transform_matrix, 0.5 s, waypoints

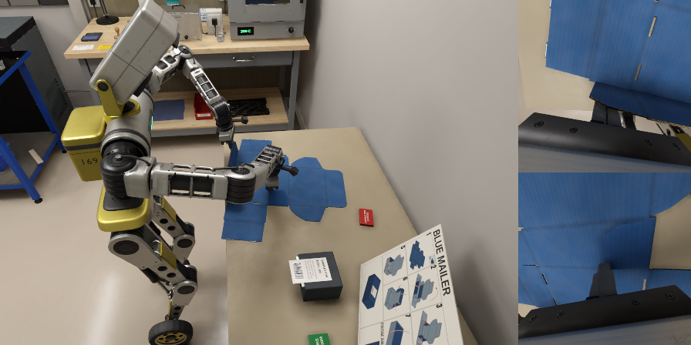R 489 -2 25, 4 21 -98, -13 -97 -21, 0. L 376 252 37, 20 -1 -98, -26 -96 -4, 0. Base. Camera 276 -885 945, 14 72 -68, 98 -19 0
right matrix: 0.991 -0.130 0.037 0.489 -0.135 -0.969 0.206 -0.002 0.009 -0.209 -0.978 0.025; gripper: 0.000
left matrix: 0.944 -0.265 0.195 0.376 -0.268 -0.963 -0.008 0.252 0.190 -0.045 -0.981 0.037; gripper: 0.000
base: 0.000 0.000 0.000

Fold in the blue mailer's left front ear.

right matrix: 0.991 -0.130 0.030 0.490 -0.134 -0.969 0.207 -0.002 0.002 -0.209 -0.978 0.015
left matrix: 0.962 -0.270 -0.045 0.438 -0.272 -0.923 -0.271 0.206 0.032 0.273 -0.961 0.032; gripper: 0.005
